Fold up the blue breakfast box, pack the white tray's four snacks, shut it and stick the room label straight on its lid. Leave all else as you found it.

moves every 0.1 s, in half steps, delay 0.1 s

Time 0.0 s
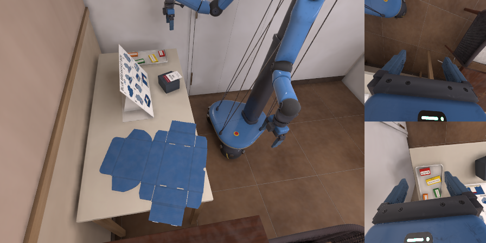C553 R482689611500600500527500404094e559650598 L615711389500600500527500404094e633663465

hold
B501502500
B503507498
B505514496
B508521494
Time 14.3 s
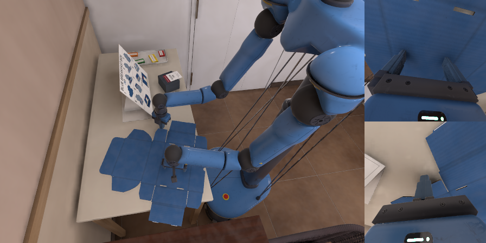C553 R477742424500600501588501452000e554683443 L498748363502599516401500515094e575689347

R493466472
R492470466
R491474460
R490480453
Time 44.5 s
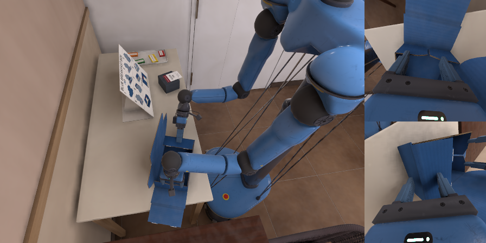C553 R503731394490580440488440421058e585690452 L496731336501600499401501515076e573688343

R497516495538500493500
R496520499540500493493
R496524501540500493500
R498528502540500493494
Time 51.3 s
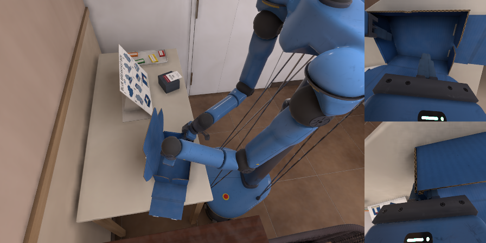C553 R504743406449586506487500401013e592691455 L494721360497598521472519406000e571688346

R490500586500492500500 L503502474476472498500
R487500593500492500500 L506508481479474494500
R485500599502492500500 L508512487485480493500
R487502601502492500500 L512516492491484494500
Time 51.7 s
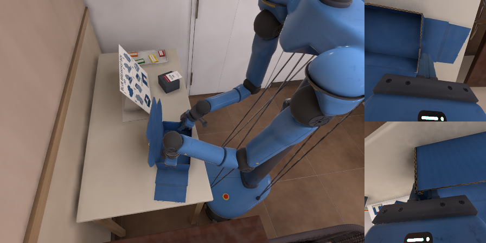C553 R501743426449586503494500400013e602690460 L494722355498600503492503400000e571688347

R487502599500492500500 L513522494497486495500
R488500595502492500500 L514526492498490498500
R488500587502492500500 L517530487500492500500
R489500579500492500500 L517538483500492500500
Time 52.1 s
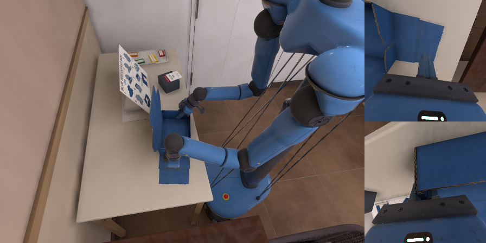C553 R498743447448586499501500400013e608689455 L497727353500600500501500400000e573689347

R489500567502494500500 L517558485500494500500
R492500553502496500500 L514568490500494500500
R495500538 L512546502
R498500524 L506514511
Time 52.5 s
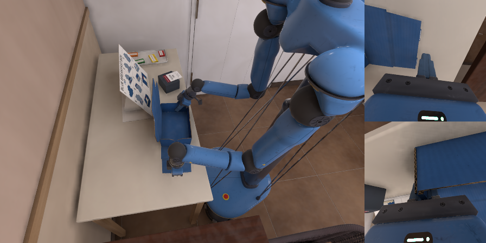C553 R496743461449586497506500400013e606689451 L501739351501600500506500400000e579690346

R498500512500500500500 L502502511
hold
hold
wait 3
R504498499
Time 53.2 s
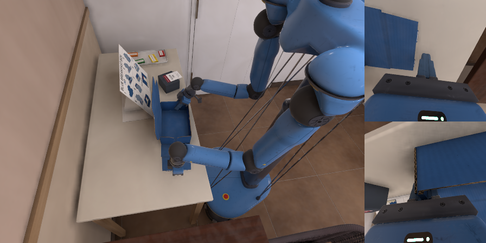C553 R496743463448586497506500400013e605689450 L501740352500600500506500400000e580690346

hold
R502498500
hold
hold
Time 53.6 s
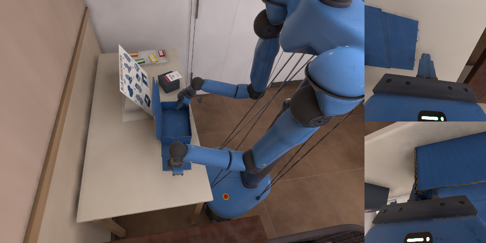C553 R497743463449586497506500400013e605689450 L501740352500600500506500400000e580690346

L500528500
L500556502
L499552508
L497532514
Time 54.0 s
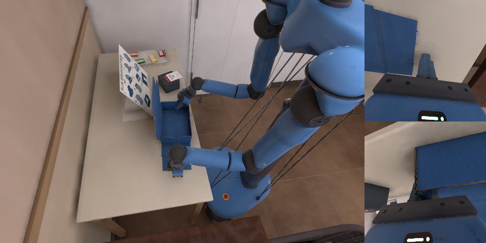C553 R496743463449586497506500400013e605689450 L501748353501600500506500400000e580690346

L499514516
L500510522
L499510528
L498508530
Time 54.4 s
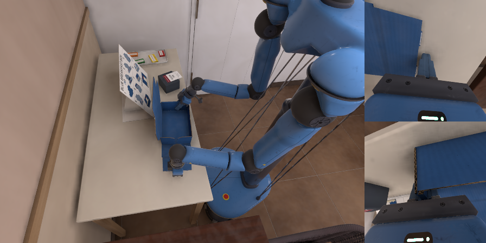C553 R497743462448586497506500400013e605689450 L501749355500600499506499400000e580690347

L499506526
L499500516504500501500
L500488510516500501500
L499474508530500502500
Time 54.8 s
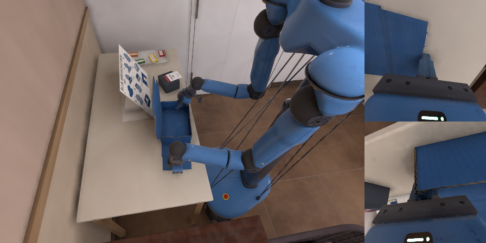C553 R497743464448586497506500400013e605689450 L500749358500600501506501400000e580690347

L501468506536500503500
L501468506538500503500
L500468510540500503500
L500468512540500503500
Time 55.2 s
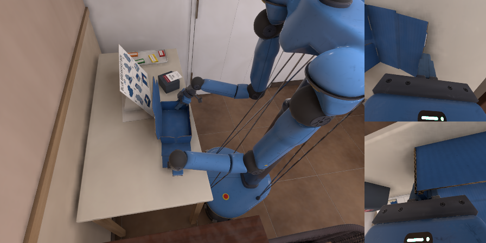C553 R497743463448586497506500400013e605689450 L500743359498596527506527404000e581690345

L499470514540500501500
L499476516540500502500
L499500524540500503500
L498522530536500503500
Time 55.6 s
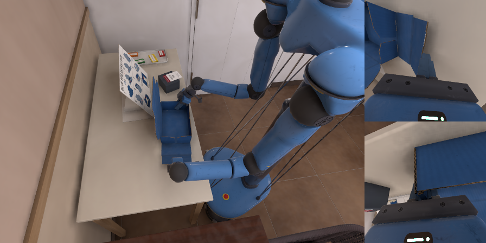C553 R496743463448586497506500400013e605689450 L500737362496584553506554416000e581690343

L499514526526500501500
L499488518514500501514
L501462518506500501500
L499444526502500500534
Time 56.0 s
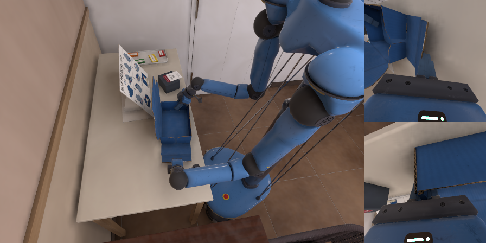C553 R496743463449586497506500400013e605689450 L500738367496575566505567426000e581690343

L498438540
L496444552500500500540
L496456564500500500540
L494470574502500500535
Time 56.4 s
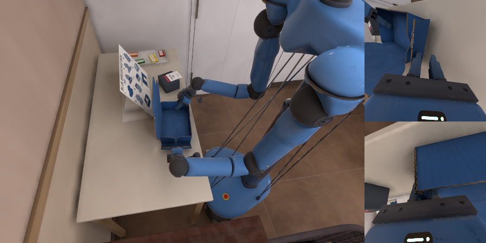C553 R497743463449586497506500400013e605689450 L499725376496575566505566425030e581690344

L494484584
L494496586
L496514577
L496530562498500500500
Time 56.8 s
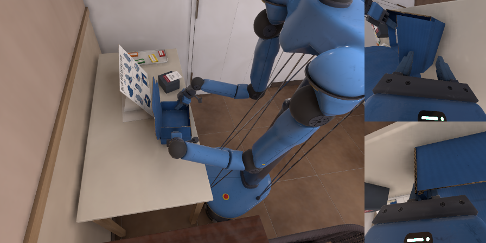C553 R497743463448586497506500400013e605689450 L498723395496574567505567426058e580690346

L498538544492500500500
L499540528484500499500
L499530516474500497497
L499518508466500498495
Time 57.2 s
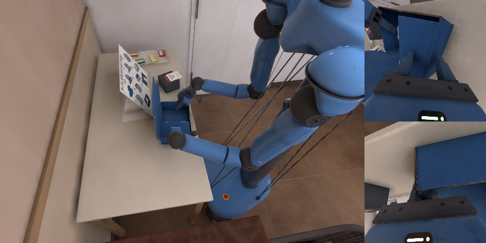C553 R497743463448586497506500400013e605689450 L498731403496580560506560420058e577689349

L499514504464500499500
L500516502462500497500
L500520500460500497500
L500524498460500497500
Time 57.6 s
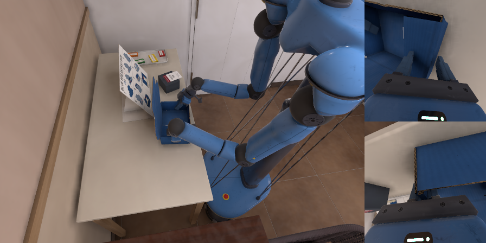C553 R497743463448586497506500400013e605689450 L497734404498593536506536407058e573688353

L501530496462500497500
L501534494462500499482
L503534493468500510500
L505526493476500522500
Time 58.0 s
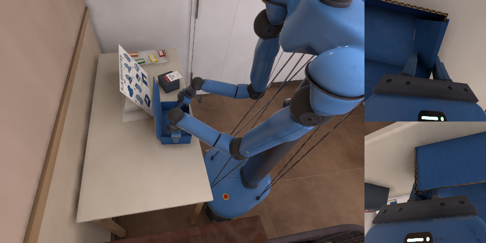C553 R496743463448586497506500400013e605689450 L497740404498600508507508401037e568686359

L507520495486498530497
L507510497493500535500
L508506500497500536500
R500498500500500500500 L509502498499500538500
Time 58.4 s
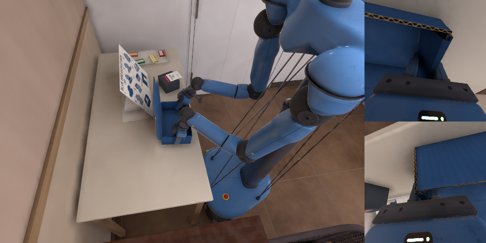C553 R497743463449586496507500400013e605689450 L498744403474597498507500400034e576688357

L508500500499500538500
R500500500 L506498499497500536467
L505498495498500522500
L502500490
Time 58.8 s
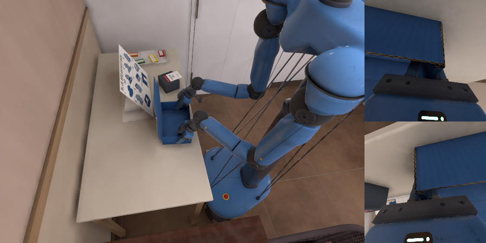C553 R497743463448586496508500400013e605689450 L500743402450587497507501400026e587690350

L500500488498500502500
R498498498500502500519 L501500486
L502498490
hold
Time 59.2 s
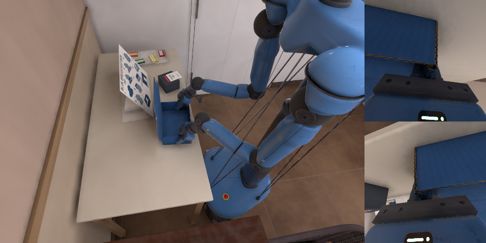C553 R497743462449586496508500400013e605689450 L500743400449586497507501400013e589691348

hold
hold
hold
hold
hold
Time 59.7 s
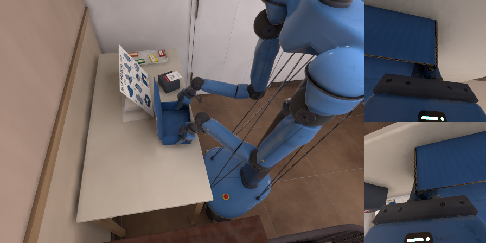C553 R497743462449586496508500400013e605689450 L500743400449586496508500400013e589691348

L500498498
hold
hold
hold
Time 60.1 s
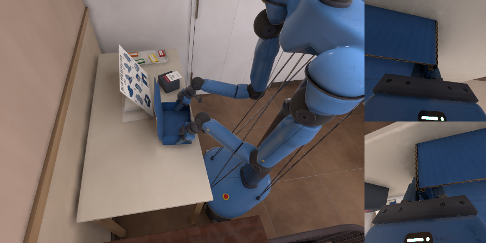C553 R497743463449586496507500400032e605689450 L500743399449586496507500400013e589691348

hold
hold
L500498502
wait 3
R500454500
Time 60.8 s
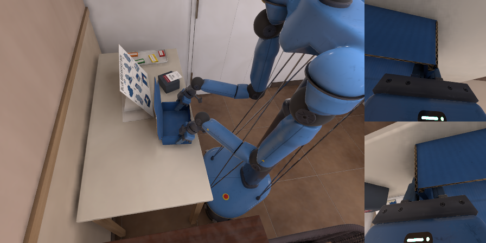C553 R497743463449586497507500400032e605689450 L500743400449586496507500400013e589691348

R500412498500500500468
R501404484496496497500
R498420465493490493500
R495454432487482483500
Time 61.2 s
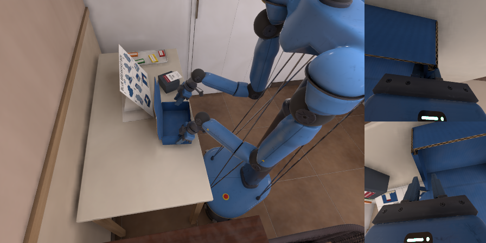C553 R497726460450586494509498400032e604689450 L500743400449586496507500400013e589691348

R494486401482474478500
R494500389478470476500
R495504387476468475500
R495502387476468475500
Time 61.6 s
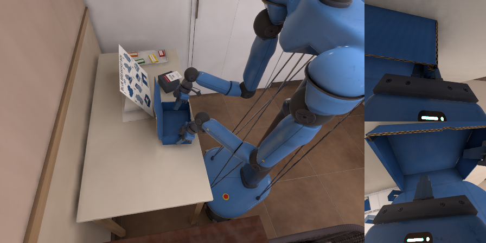C553 R496723439467591474526482405000e594691453 L500743400449586496507500400013e589691348

R497500387479468474500
R499500388478468476500
R499502388478470476500
R499516396483478483500
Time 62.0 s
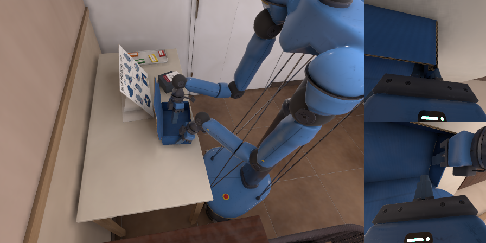C553 R495723415493589455542462418000e578690452 L500743400449586496507500400013e589691348

R501530407488486490500
R504524444
R502508480 L502498500
hold
